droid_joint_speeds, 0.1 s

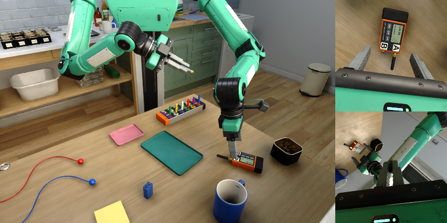R joints 41 7 -48 101 -112 66 -162, 520 173 1090, 0 87 -49, -69 35 63, 8. L joints 41 34 -45 79 -145 93 94, 665 351 869, 11 23 -97, 92 -40 1, 85. Torso joints 756. Camera 1234 121 1372, -84 0 -54, -1 100 1

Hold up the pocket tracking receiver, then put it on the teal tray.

[0.00, 0.00, 0.00, 0.00, 0.00, 0.00, 0.00, 1.00, -0.05, -0.04, -0.03, -0.25, -0.03, -0.22, -0.07, 0.23, 0.000]
